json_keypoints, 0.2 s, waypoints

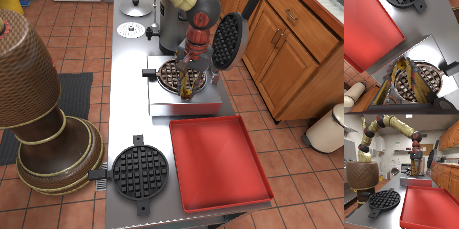R 635 -419 928, 1 1 -100, -65 76 0, 26. Camera 361 -826 1445, 29 51 -81, 92 -39 8
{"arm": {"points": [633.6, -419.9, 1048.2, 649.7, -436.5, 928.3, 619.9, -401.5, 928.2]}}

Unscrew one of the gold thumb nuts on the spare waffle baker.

{"arm": {"points": [633.5, -419.0, 1048.1, 653.9, -425.4, 928.3, 615.0, -412.2, 928.0]}}
